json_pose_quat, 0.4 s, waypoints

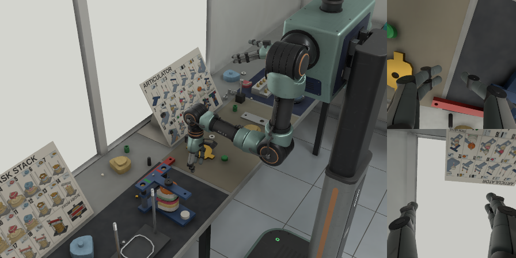R 476 -238 1135, 97 4 -25, -7 99 -13, 126, tips 0 -75 146, 12 74 147, -12 74 147. L 396 235 861, 0 0 -100, -23 97 0, 36, tips 0 27 146, 12 -26 146, -12 -26 146. Base. Camera -374 1334 2019, 47 -66 -59, -82 -58 0
{"right": {"position": [0.476, -0.238, 1.135], "rotation": [0.613, -0.066, 0.787, -0.029], "gripper": 0.126, "thumb": [0.000, -0.075, 0.146], "index": [0.012, 0.074, 0.147], "middle": [-0.012, 0.074, 0.147]}, "left": {"position": [0.396, 0.235, 0.861], "rotation": [0.002, -0.113, 0.994, 0.002], "gripper": 0.036, "thumb": [0.000, 0.027, 0.146], "index": [0.012, -0.026, 0.146], "middle": [-0.012, -0.026, 0.146]}, "base": [0.000, 0.000, 0.000]}

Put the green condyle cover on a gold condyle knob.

{"right": {"position": [0.473, -0.247, 1.134], "rotation": [0.613, -0.065, 0.787, -0.027]}, "left": {"position": [0.393, 0.228, 0.864], "rotation": [0.003, -0.113, 0.994, 0.005]}, "base": [-0.022, -0.088, 0.008]}
